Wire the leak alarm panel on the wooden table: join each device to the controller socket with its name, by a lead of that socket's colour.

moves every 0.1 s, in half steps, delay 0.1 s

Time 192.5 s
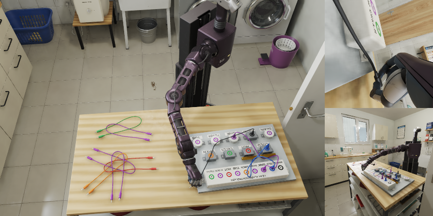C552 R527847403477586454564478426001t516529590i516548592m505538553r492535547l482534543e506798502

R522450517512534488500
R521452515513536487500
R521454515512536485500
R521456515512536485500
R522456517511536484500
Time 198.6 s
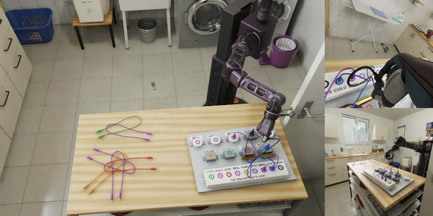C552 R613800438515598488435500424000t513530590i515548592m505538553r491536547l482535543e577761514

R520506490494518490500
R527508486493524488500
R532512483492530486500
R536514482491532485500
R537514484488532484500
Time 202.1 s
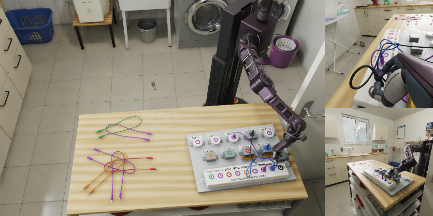C552 R636831423512572431401510493001t514529590i515548592m505538553r491536547l482535543e614777505

R507514477479500508500
R503512489t503516491i504484489
R501508497494500501500
R499504503
hold
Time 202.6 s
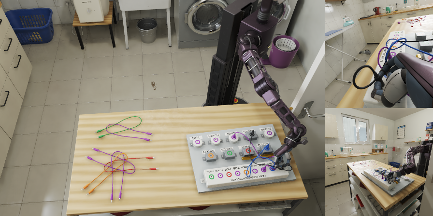C552 R637834418509563423400504492001t514529590i515548592m505538553r491536547l482535543e622784507

hold
hold
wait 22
R505506509497498502500e484526501
R504504510490500504500e473544502
R497502507489502502500e478538502
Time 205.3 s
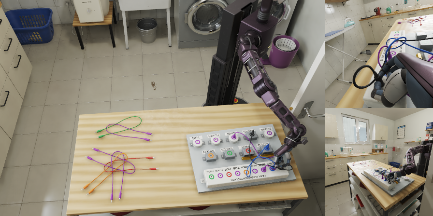C552 R637835419509562422400503492001t514529590i515548592m505538553r491536547l482535543e621785507

R495500503
R500502504
R500504504
hold
hold
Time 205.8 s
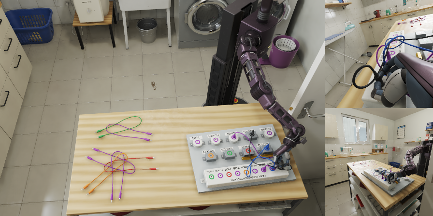C552 R637836419508559420400503492001t514529590i515548592m505538553r491536547l482535543e618790507

hold
R501500506
hold
R501502509
hold
hold
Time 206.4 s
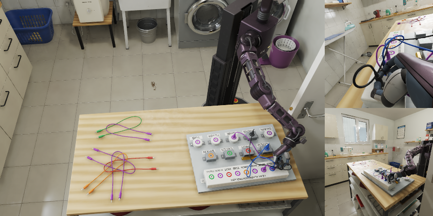C552 R637836419508559420400503493001t514529590i515548592m505538553r491536547l482535543e618791507

hold
R502504503
R502506503
R502508503
R501508502
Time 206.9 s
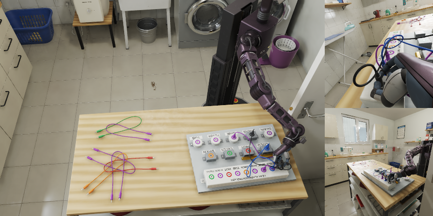C552 R637836420508559420400503493001t515529590i515548592m505538553r491536547l482535543e618791507

R503508501
R503510501
hold
hold
hold
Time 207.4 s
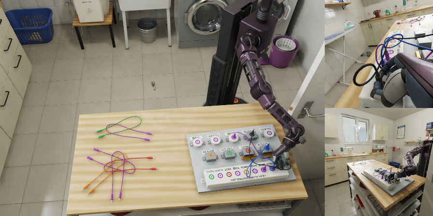C552 R636837420507560420400502493001t515529590i515548592m505538553r491536547l482535542e619791507

hold
hold
hold
R503508498
hold
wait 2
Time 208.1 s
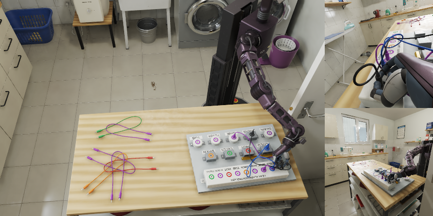C552 R636837420507560420400502493001t515529590i515548592m505538553r491536547l482535542e619792507

R503504498t501514492i503485490m500500501
R503498498t501507496i502493495m500499504r500499503l500499504
Rt500499500i500503499m500498507r500497505l500498507
R502496499t500495501i499507500m500500505r500499504
R499490503m500500505l500500505
R497482507t500496501i498505500m500501504r500500502l499500504
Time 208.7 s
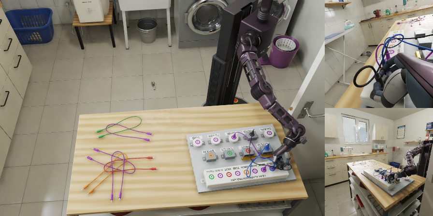C552 R637836420507560420400503493005t514527590i515552592m505536559r492534552l482532547e619791507

R496476509t500499500i499501500m500500503l500500503
R496474509r500500502
R500482507i500499500r500500502l501500500
R500490504
Rl500500499
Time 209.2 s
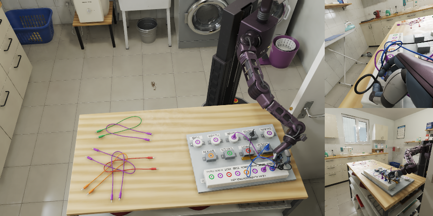C552 R636832421508559420400503492008t514525590i514555592m505537562r492534555l482533551e615788506

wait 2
R500498500t500504500i501495500
R501498497498500501500
Ri500495500
Rt500502500i500495500
Ri500495500
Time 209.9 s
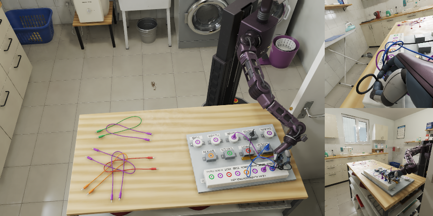C552 R637832420507559419400502492002t514528590i515550592m505537562r492534555l482533550e616788506

R499498503t500497500i501495500
Rt500499500
Rt501507497i502493496m500500499r500500499l500500499
Rt502515493i503488491m500500497r500500497l501500498
Rt502519489i503484487
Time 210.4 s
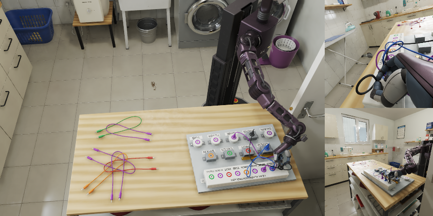C552 R637832420507559419400502492000t515529590i517544592m505537562r492534555l482533549e616788506

Rt503519489m500500497l501500498
Rm500500497r500500498l500500498
Rt502515492i502487491r500500498
R499500506t501510496i501491495m500500497r500500498l500500498
R499502506r500500498
R498506504t501511495i501490494m500500498r500500498l501501498
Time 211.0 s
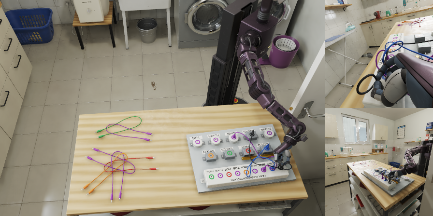C552 R637832420508559419400502492000t515530591i518544592m505537556r492534550l482533546e616788506

R497512502t501513493i500489492m500500498r500500498
R498516501t502515492i501487491m500500498r500501498l500501498
R501518502t502516491i503486489m500501498
R503522501t502517490i504485488
R503526501t502519489i504483487r499501499l500501499
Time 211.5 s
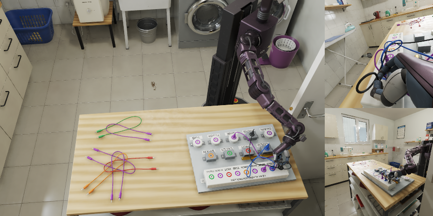C552 R636833420507558419400502493000t516530590i516543591m505537553r492535548l482534543e616789506

R504530502503498501500e502522503
R504530502i504484488
Rr500501500
hold
hold
R502510503t501516492i503486490m500500501l500500501
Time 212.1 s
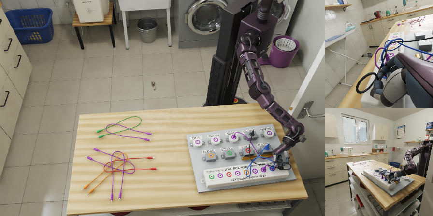C552 R636834420508558419400502492000t516530589i516543591m505538553r491536547l482535543e616791507

R502496503t500507497i501496496m500499504r500500502
R502494503t499496501i499509500m500499507r500497505l501499504
R500494504t499491502i498513500m500501506r500499504l501498506
R499490510t499490503i498513501m500500505r500499503
R499488514t499493501i498508501m500500504r500500502
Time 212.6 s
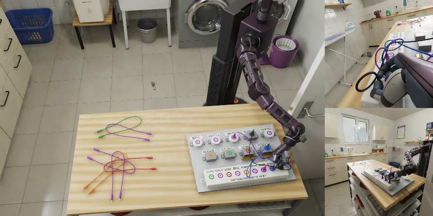C552 R636834420508559420400502492003t515527590i516550591m505537559r492534551l482534546e615791506

R501486513t499498499i499502500
Rr500500502l500500501
R500494504i500499500
Rr500500502
hold
hold
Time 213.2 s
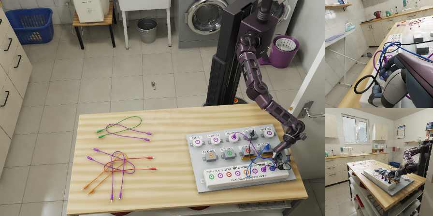C552 R636832422508559420400502492013t514522590i514557592m505537563r492534555l482533550e612789506

R500490504502500499500e499486498
R500480504504500500500e499472498
R500462507507500500500e501454494
R500448512510500501500
R498430513513500502500
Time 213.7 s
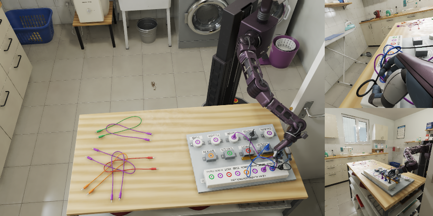C552 R636827422508562422400502492012t514522590i514557592m505537563r492534555l482533550e612784505

R498422513515500502500e505414504
R498424513515500502500e510414508
R498436513513500502500e508434509
R499452510510500501500e504460507
R500468507507500500500e505476504
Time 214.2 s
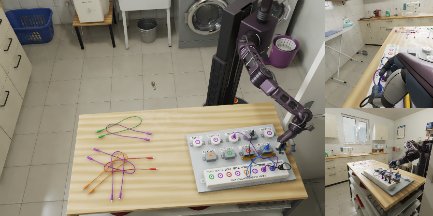C552 R636811425507570429400502492012t514522590i514557592m505537563r492534555l482533550e613766506

R500484504e504488502
hold
hold
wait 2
R490498506
R478498511
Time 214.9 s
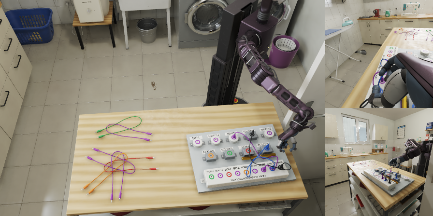C552 R636808425507572431400502492012t514522590i514557592m505537563r492534555l482533550e613762507

R460498515501494502500
R444498520502490503500
R422498527502484503500
R409502532505478504500
R400504536505474504500
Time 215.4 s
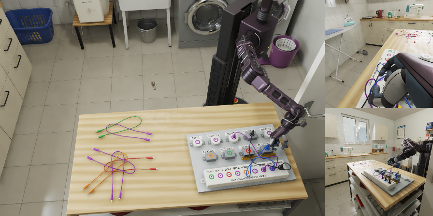C552 R625808429510573432401501486012t514522590i514557592m505537563r492534555l482533550e598760508

R400504536506472506500e355548542
R402504535506470506500e359572554
R403504534506470506500e374586559
R415504529505474504500
R426500524503480505500
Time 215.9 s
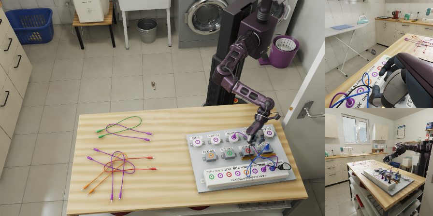C552 R601810437523577440408498462012t514522590i514557592m505537563r492534555l482533550e564773519

R449500517502486503500
R468500513501492502500
R485502507501496502500
hold
hold
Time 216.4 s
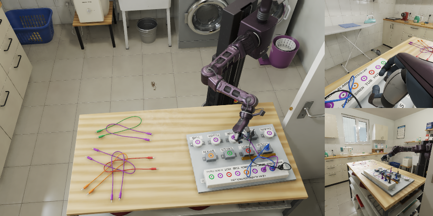C552 R589810441528579445412497452012t514522590i514557592m505537563r492534555l482533550e553782528

hold
R501498502
B498498500
B491494500
B482488500
B473481500
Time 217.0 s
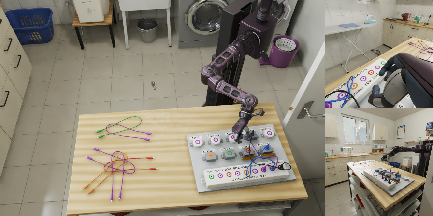C552 R588810441527579445413496452012t514522590i514557592m505537563r492534555l482533550e551782529

R493498504499500498500 B465475500
B457469500
B452466500
B448463500
B446462500
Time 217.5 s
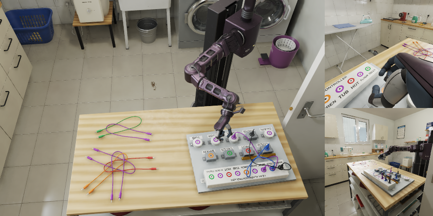C552 R564810446528579445413497452012t514522590i514557592m505537563r492534555l482533550e528782534

B446462500
B447463500
B450465500
B453467500
B460471500
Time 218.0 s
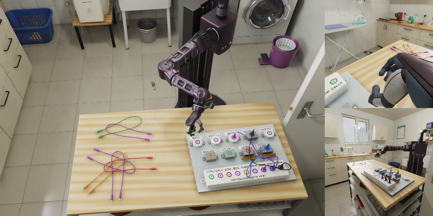C552 R529810454528579445413497452012t514522590i514557592m505537563r492534555l482533550e494782541

B467477500
B475483500
B485489500
hold
hold
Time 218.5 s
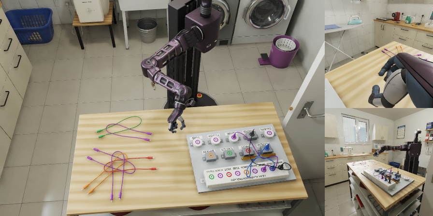C552 R509810458528578445413497452012t514522590i514557592m505537563r492534555l482533550e474782545

hold
hold
hold
hold
hold
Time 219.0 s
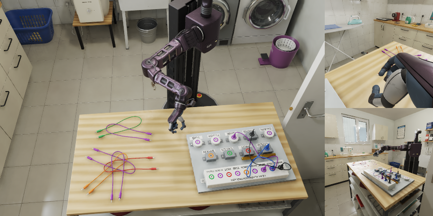C552 R510810458528579445413497452012t514522590i514557592m505537563r492534555l482533550e474782545

hold
R491500505500496500500
R476500510501492502500
R452500518502486503500
R434502522505482504500e461538552
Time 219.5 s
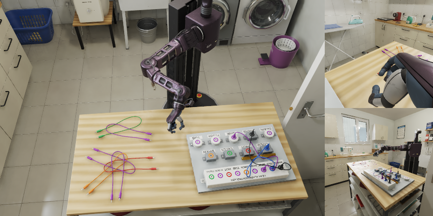C552 R508810458529579446414497449012t514522590i514557592m505537563r492534555l482533550e473784547

R413502527505476504500e457542564
R401504533506470506500
R393504535506468506500
R393504535506468506500
R395508532505468509500e479522550
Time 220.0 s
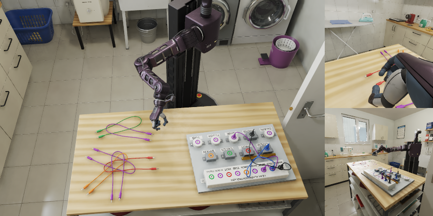C552 R487811465536582457427497432012t514522590i514557592m505537563r492534555l482533550e463794562

R405516528505468509500e487516536
R422534522505468509500e494514520
R439554516507466507500
R463576509507466507500
R482592502507468507500
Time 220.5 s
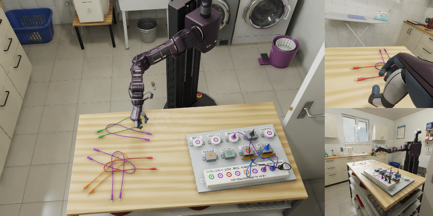C552 R465818472542586472448497414012t514522590i514557592m505537563r492534555l482533550e460798571

R496602498505470509500
R501600497504472507500e519526474
R502588499503478505500e522530475
R502568499502484503500e523528476
R504544500502492503500e517520482
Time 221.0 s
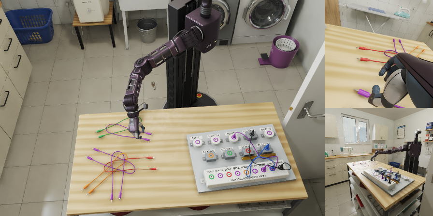C552 R462842472543589486471499404012t514522590i514557592m505537563r492534555l482533550e463803567

R504526500501496502500
R504512502
hold
hold
hold
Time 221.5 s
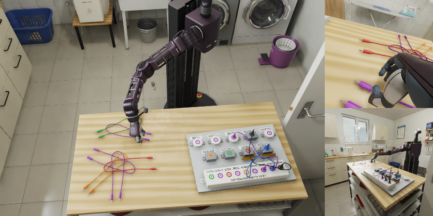C552 R462849472543590489475500403012t514522590i514557592m505537563r492534555l482533550e465806565

hold
hold
hold
R504500500
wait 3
R510502501t501501500
R516508499501498502500t501503499i501497499m500500499
R522516498t500502500i500498500
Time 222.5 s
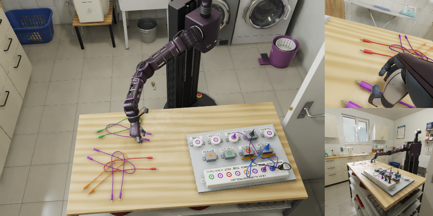C552 R463849472542590489475500403012t514522590i514557592m505537563r492534555l482533550e465806565

R522520498500498500500t500504499i500496498
R516522499t500500501i500500501
R508520502t501503499i501496499r500500499
R503518505t500499501i500501501m500500501r500500501
R503520505t499497502
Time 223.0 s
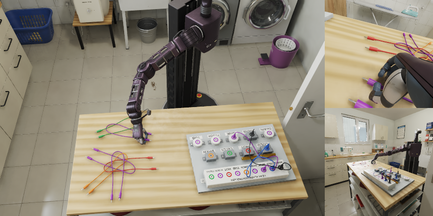C552 R466853472542590489476499403005t515527588i515553591m505537562r492534555l482533550e466808564

R502518503r500500501
R502516503503500501500t498495505
Rt499498502
Ri499502501
hold
Rt499498502
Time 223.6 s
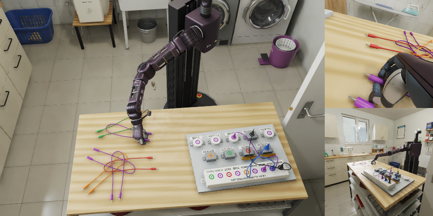C552 R466855472542590490476500403008t515525590i515554591m506537563r492534556l482533550e467809565

Ri499502501
Rt500503501i500496501
R502504503
Rt500504500
R502504503i501495500
Ri501495500
Rt499498500i500499500
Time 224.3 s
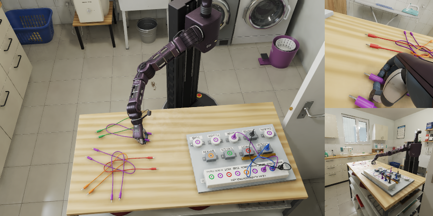C552 R466855473542590490476500403003t515528590i515551592m506537563r492534556l482533550e466809565

Rt500502498i500497498m500500499r500500499l500500499
R502502503t500507496i501493495m500500497r500500497l500500498
R500494504t501513493i502488492
R499480503t502514493i503488493m500500497l501500498
R498458501500502500500t502513494i502488494m500500497r500500498l501501498
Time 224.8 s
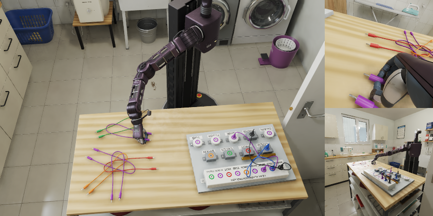C552 R466855473542590490476500403001t515529589i516548590m506537560r492534554l482533548e466809565

R497438502t502508497i500493497r500500498
R495420503501504497500t501506498i501495498m500500497r500500498l500500498
R493408504501506497500r500500498l500500498
R493402504501508497500m500500497r500500498
R493402504501508497500t501508496i501492496r500500498l500500498
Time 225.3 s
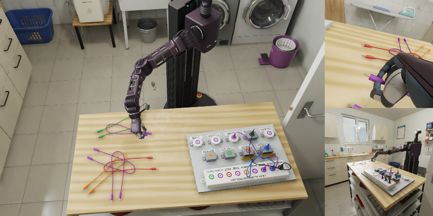C552 R464840473543590489474501404001t515529590i516548591m506537556r492534551l482533545e463803567

R493414504501506497500t502510495i502491495m500500498r500501498l500501498e496478493
R495428503501506497500t502511494i502490494m500501498
R497448502t502513494i502488494r500501499
R501464502t502514492i502487492r500501499l500501500
R503482501t501510495i500491495
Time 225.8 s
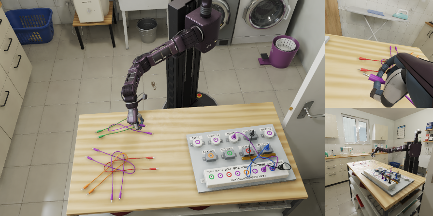C552 R462820474544589487468502405001t515529589i517548591m506538553r492535548l482534543e461797567

Rt501506497i500495497l500501499
Rr499501499
hold
Ri501494497
B497499500
